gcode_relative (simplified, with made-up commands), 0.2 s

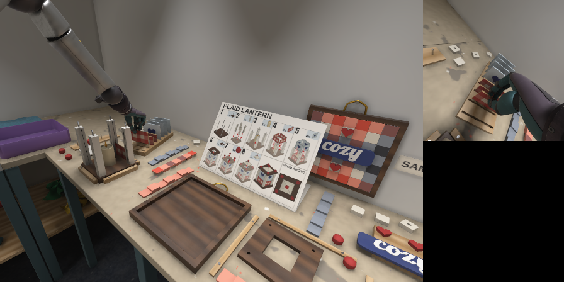R 640 224 101, 6 3 -100, 90 43 7, 0, tips 15 40 124, 23 54 125, 6 54 125, -10 43 55, -22 42 51. Base. Camera 239 -646 466, 67 62 -41, 69 -72 4

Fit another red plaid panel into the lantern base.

G91 G1 X-6.9 Y-7.3 Z45.0 A-0.2 B-0.3 C-5.6 S0.0
